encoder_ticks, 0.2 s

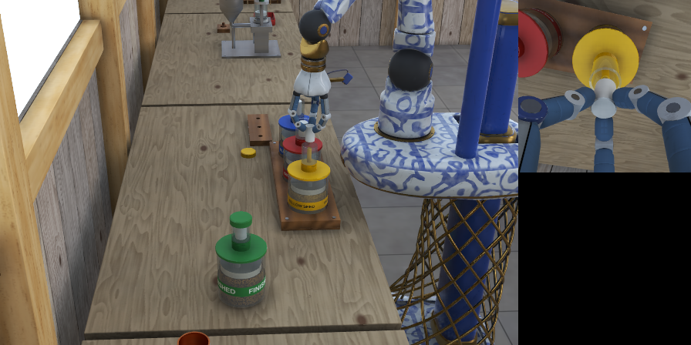R joints -64 -3 -40 135 -4 48 -45, 325 108 1034, 0 -1 -100, 31 95 -1, 20, tips 0 -18 146, 15 8 146, -16 9 146. Torso joints 577. Base. Camera 525 1693 1749, -4 -88 -47, -100 4 0
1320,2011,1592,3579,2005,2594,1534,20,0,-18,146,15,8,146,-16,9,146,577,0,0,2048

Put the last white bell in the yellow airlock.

1311,2024,1613,3590,1966,2577,1592,5,0,-14,144,9,5,144,-10,5,144,577,0,0,2048
